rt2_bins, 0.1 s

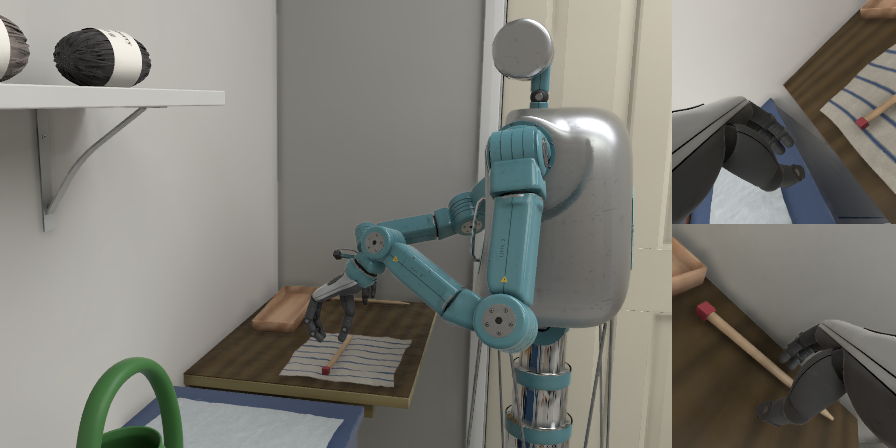R 539 -336 27, -1 1 -100, 20 -98 -1, 58, tips 15 10 124, 21 83 125, 4 84 125. L 382 288 131, 0 0 -100, -99 -17 0, 26, tips 15 -26 125, 21 -67 125, 4 -67 125. Base. Camera -151 1519 600, 39 -91 -18, -92 -39 1

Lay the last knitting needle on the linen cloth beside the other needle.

0 128 128 125 128 128 128 100 128 128 128 128 128 128 128 128 128 128 128 128 128 128 128 187 128 128 128 128 128 128 128 128 128 128 128 128
